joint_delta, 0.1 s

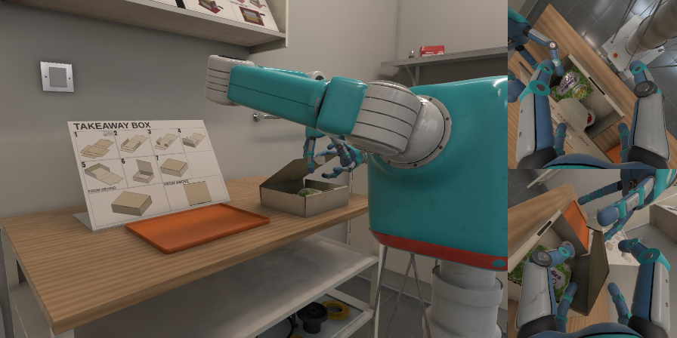R joints 36 56 -36 121 111 -27 25, 433 -80 129, 23 96 -13, 92 -18 35, 75, tips 0 -44 124, 54 0 122, 0 44 124, -44 0 124. L joints 103 42 -72 109 -70 74 -89, 371 7 152, -7 -28 -96, -100 -5 9, 126, tips 0 72 123, 72 0 123, 0 -72 123, -72 0 123. Torso joints 332. Base. Camera -219 758 275, 76 -63 -16, -64 -77 0

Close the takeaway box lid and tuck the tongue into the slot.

R500500500500500500500524t500488499i504500501m500512499r488500499 Lt500501499i500500500m500501500r500500500
